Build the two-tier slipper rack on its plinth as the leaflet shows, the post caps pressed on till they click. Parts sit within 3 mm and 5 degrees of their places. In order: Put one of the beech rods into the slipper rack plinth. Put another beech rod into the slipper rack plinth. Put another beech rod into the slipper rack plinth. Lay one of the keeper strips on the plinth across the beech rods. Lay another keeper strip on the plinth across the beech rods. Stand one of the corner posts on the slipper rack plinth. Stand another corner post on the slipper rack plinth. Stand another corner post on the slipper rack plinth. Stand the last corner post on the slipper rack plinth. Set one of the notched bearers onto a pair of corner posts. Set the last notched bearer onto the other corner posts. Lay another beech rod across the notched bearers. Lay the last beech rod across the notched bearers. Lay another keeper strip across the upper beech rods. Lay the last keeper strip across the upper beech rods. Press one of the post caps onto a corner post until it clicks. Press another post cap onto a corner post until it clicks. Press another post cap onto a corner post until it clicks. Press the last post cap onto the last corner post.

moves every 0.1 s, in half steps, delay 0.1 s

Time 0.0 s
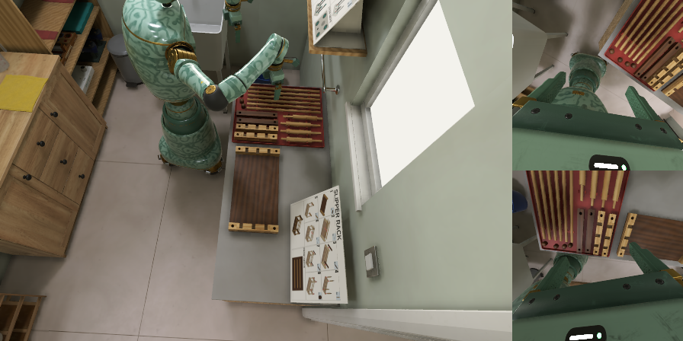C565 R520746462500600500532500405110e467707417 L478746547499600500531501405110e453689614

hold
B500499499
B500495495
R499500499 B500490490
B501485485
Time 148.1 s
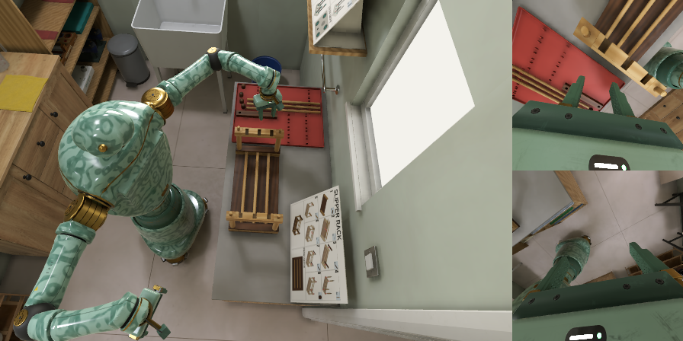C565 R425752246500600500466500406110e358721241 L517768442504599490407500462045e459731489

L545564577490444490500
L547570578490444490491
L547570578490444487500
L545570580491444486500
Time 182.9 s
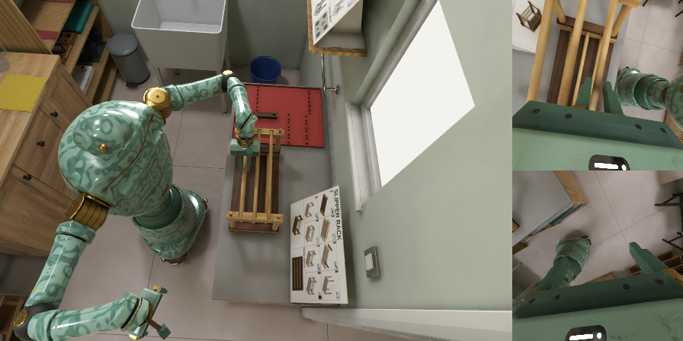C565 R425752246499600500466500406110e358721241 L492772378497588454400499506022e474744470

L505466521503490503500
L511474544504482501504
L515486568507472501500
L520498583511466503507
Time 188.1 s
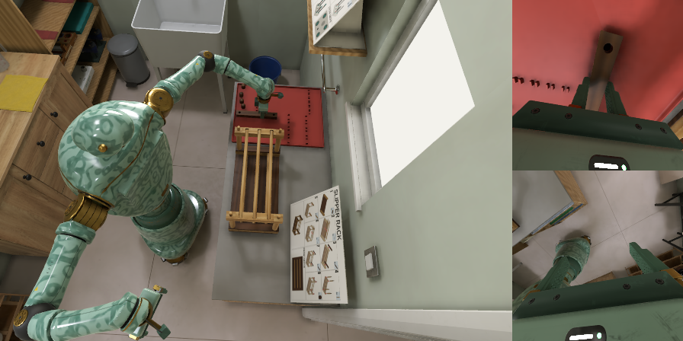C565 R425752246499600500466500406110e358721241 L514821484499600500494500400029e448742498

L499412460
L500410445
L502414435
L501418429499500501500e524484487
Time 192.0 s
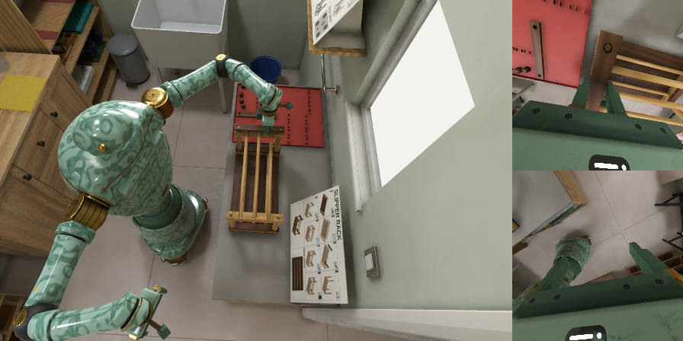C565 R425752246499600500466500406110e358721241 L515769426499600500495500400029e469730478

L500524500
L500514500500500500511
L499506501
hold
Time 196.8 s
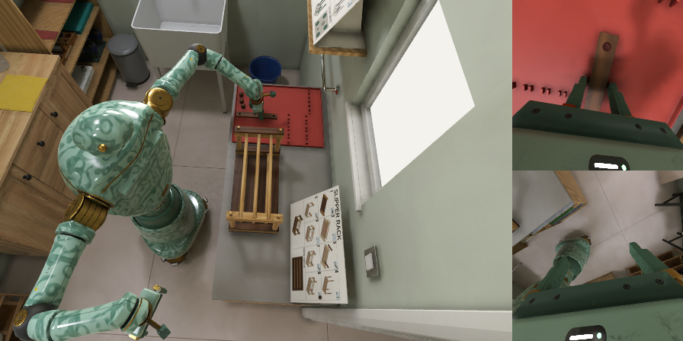C565 R425752246499600500466500406110e358721241 L514824484523597499494500400040e439738502

hold
hold
L499500499
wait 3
L500472500
L500442497
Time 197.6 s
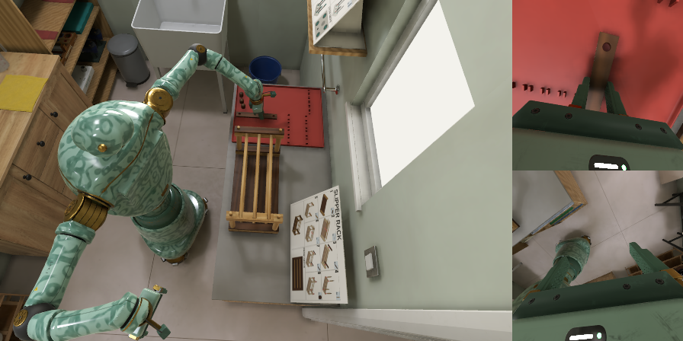C565 R425752246499600500466500406110e358721241 L514824484523597499494500400029e439738502

L498416482
L498406462
L497404442
L497412431
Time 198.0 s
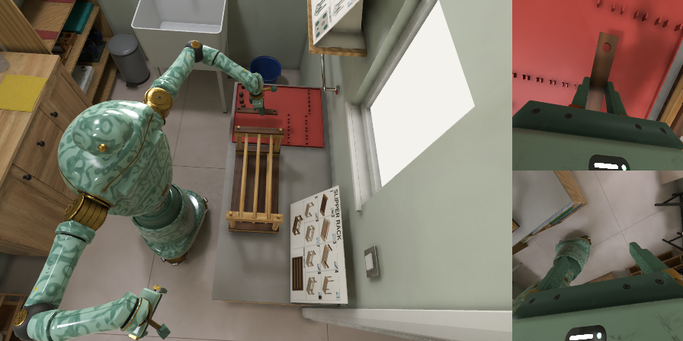C565 R425752246499600500466500406110e358720241 L514809479524597499494500400029e436735504

L499414424
L499414421
L497416422
L496414421
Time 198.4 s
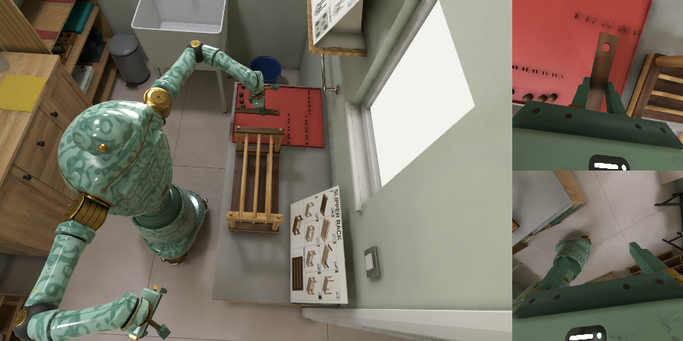C565 R425752246499600500466500406110e358720241 L514790464523597499494500400029e439735502

L496414421
L497416422500500500500e555490466
L497418419e560480461
L497424414e561480454
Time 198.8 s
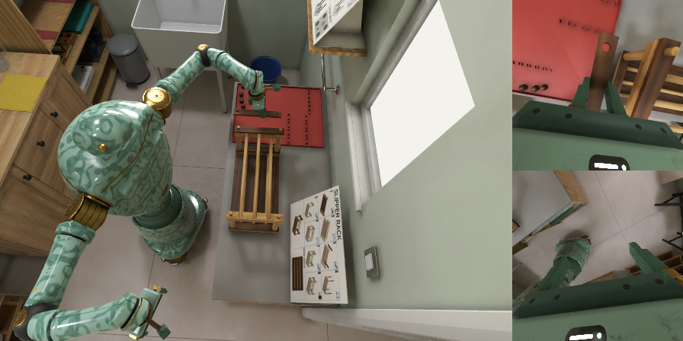C565 R425752246499600500466500406110e358720241 L513772448523597499494500400029e449735497

L498444404e565482444
L498462393
L496480388499500499500
L495492387
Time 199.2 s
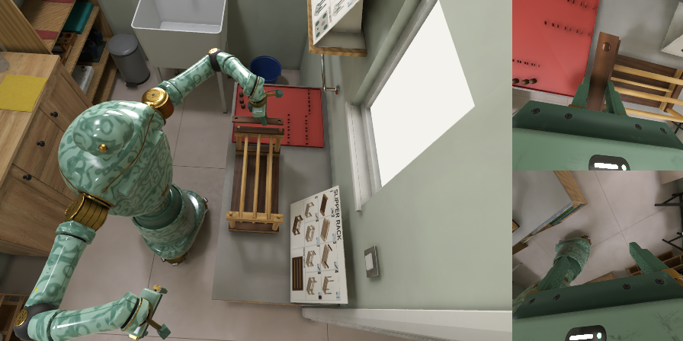C565 R425752246499600500466500406110e358721241 L513760430523597499494501400029e463730485

L495498384
L495500384
L494498386
L494498386
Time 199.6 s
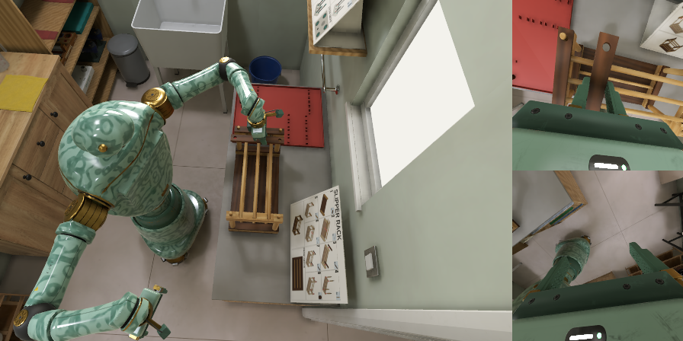C565 R425752246499600500466500406110e358721241 L513759406524597499494501400029e475726468

L495498387e532492400
L495500384
L495500384
L495500384
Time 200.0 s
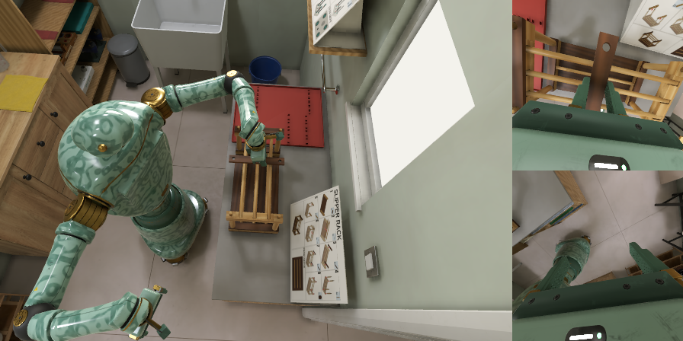C565 R425752246499600500466500406110e358720241 L512759379524597500494501400029e482723447

L495500387499500501500
L495500387e494502388
L495498390
L495502395
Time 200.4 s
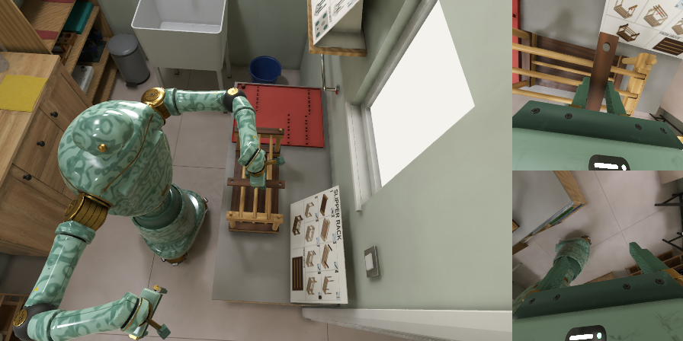C565 R425752246499600500466500406110e358720241 L512759354523597500495501400029e483721422

L497514419
L498526448
L501528476
L501524496
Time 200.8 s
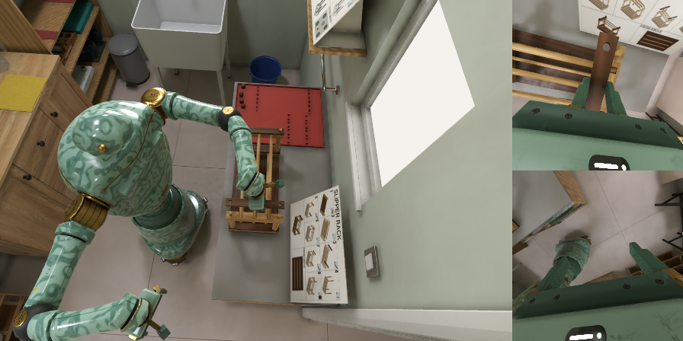C565 R425752246499600500466500406110e358720241 L511760337523597500495501400029e479723404

L501514501
hold
hold
L499500501
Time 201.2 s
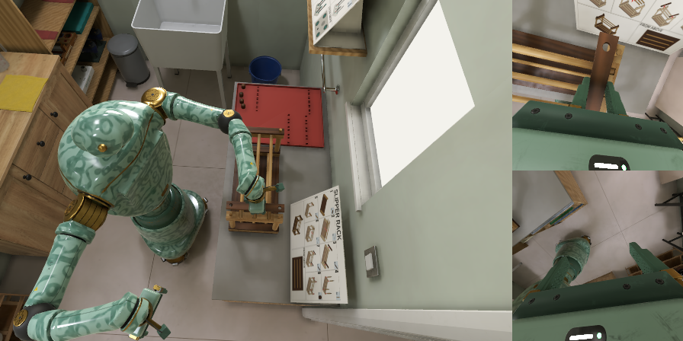C565 R425752246499600500466500406110e358720241 L511765335524597499494501400029e479725404

hold
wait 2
L498498484
L497500469
L495502468
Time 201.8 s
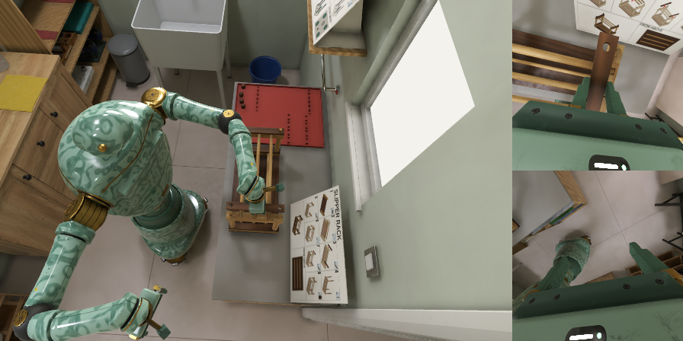C565 R425752246499600500466500406110e358720241 L511765334524597499494501400029e479725403

L497506477
L498508490
L500510497
L500512500
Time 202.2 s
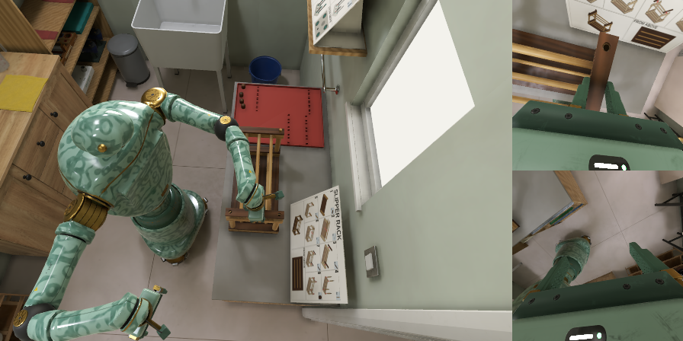C565 R425752246499600500466500406110e358720241 L511766329524597499494501400029e476725397

L499512501
hold
hold
hold
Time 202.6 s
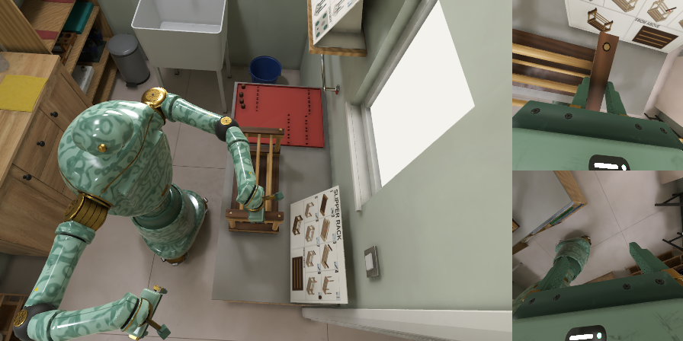C565 R425752246499600500466500406110e358720241 L511768329524597499494501400029e477727397

hold
hold
hold
hold
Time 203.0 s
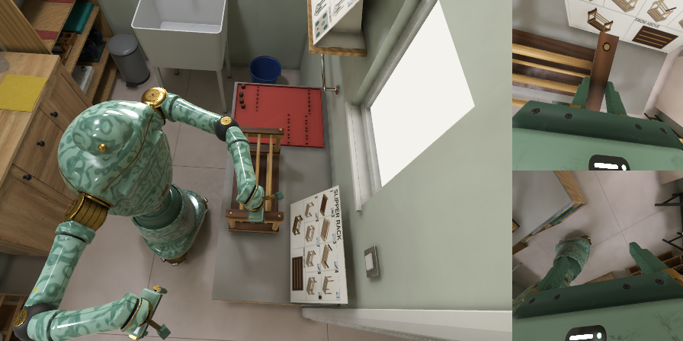C565 R425752246499600500466500406110e358720241 L511768329524597499494501400029e477727397

L499512501
L500524500
L500524500
L499514501500502500511
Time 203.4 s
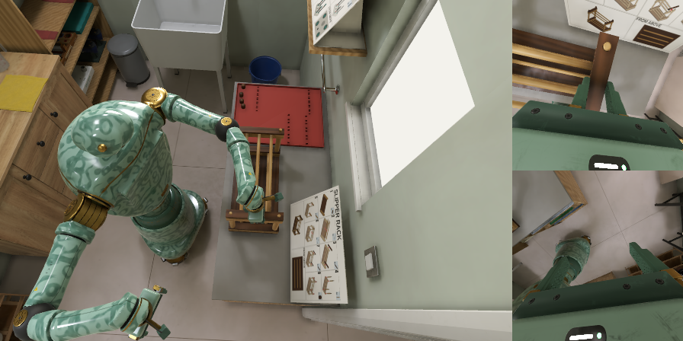C565 R425752246499600500466500406110e358720241 L511771329524597499494501400029e477728398

L499506501
L499502501500500500500
hold
hold
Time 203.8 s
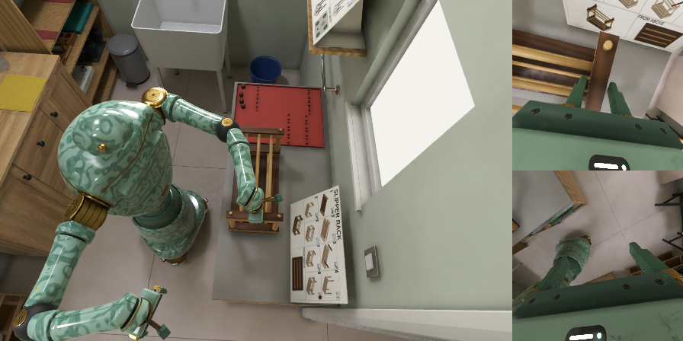C565 R425752246499600500466500406110e358720241 L511773329524597499494501400040e477730398

hold
L499476501
L499456501
L499452501
L497462509500502500500
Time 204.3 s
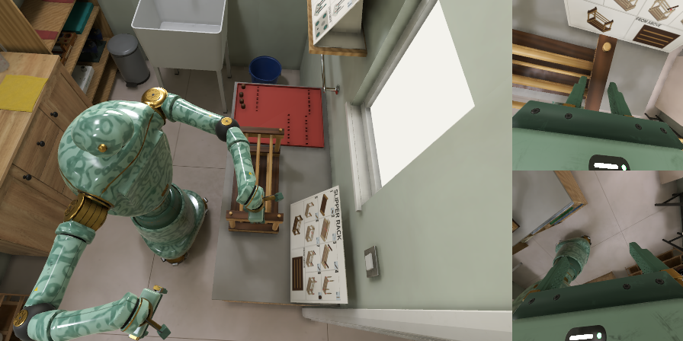C565 R425752246499600500466500406110e358720241 L511769329524597499494501400040e477727398

L495468534500506500500
L494474564499510499500
L493484591500512497500
L488492608500516497500e532510617
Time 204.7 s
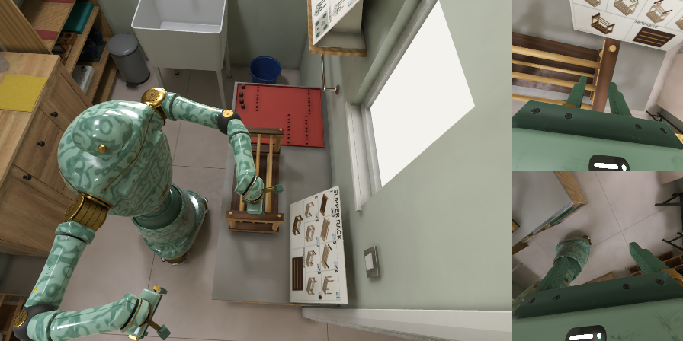C565 R425752246499600500466500406110e358720241 L510762333524597498491500400040e480723406

L487498615499516499500
L487498615500516500497
L487498615501518499500
L485498616501518499500
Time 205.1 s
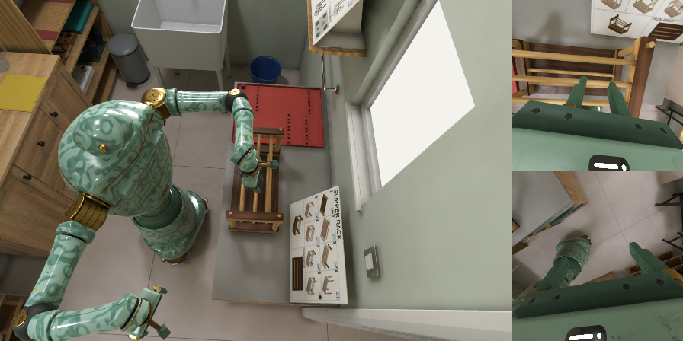C565 R425752246499600500466500406110e358721241 L507761359526596494478499402037e484725432

L487498615501516499500
L487498615501516499500e472520615
L485498616501518499500e464526610
L485498616501518499500e453522610
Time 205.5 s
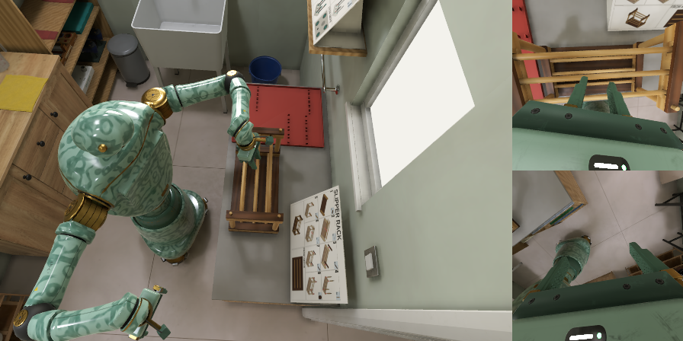C565 R425752246500600500466500406110e358721241 L504760383527596490466500406037e480728457

L485500616500516500500
L487500615500516500497
L485500616501518499497
L485500616501518499500
